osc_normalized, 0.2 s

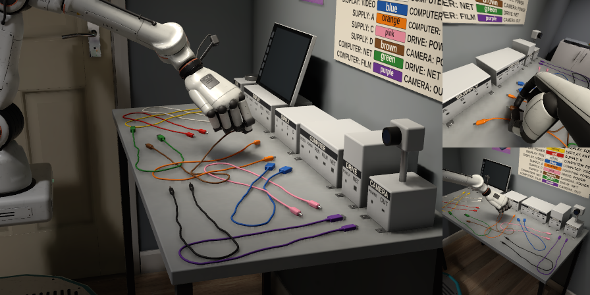R 681 -214 864, 39 16 -91, 34 -94 -2, 0, tips 24 52 155, 26 79 157, 9 64 88, -14 62 78, -31 60 71. Base. Camera 260 -1712 1327, 23 92 -31, 97 -24 -1

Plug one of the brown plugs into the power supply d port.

[0.080, -0.022, -0.041, -0.015, -0.001, -0.213, 1.00, -0.002, 0.017, -0.011, 0.002, -0.019, -0.012, 0.000, 0.000, 0.000, 0.001, -0.006, 0.011, 0.000, 0.000, 0.000, 0.000, 0.000, 0.000]
